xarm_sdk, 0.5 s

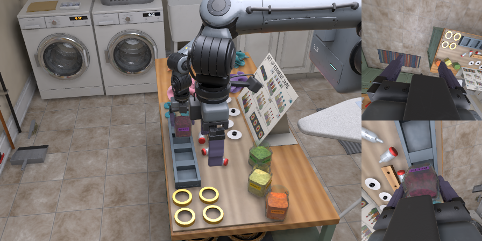R 527 -291 143, 0 0 -100, 100 -1 0, 80. L 527 418 606, 0 0 -100, 0 -100 0, 94. Base. Camera 639 1023 1121, -6 -80 -59, -99 10 -3
right.set_servo_cartesian([527.0, -291.2, 143.3, -180.0, 0.1, 89.4])
right.set_gripper_position(725)
left.set_servo_cartesian([527.4, 418.5, 606.2, -180.0, 0.0, 0.0])
left.set_gripper_position(850)
base.move(0.0, 0.0, 0.0)

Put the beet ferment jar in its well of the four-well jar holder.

right.set_servo_cartesian([536.2, -293.4, 131.4, -180.3, 0.3, 89.8])
right.set_gripper_position(635)
left.set_servo_cartesian([526.8, 418.7, 606.5, -180.0, 0.0, 0.0])
base.move(0.2, -0.2, 0.0)
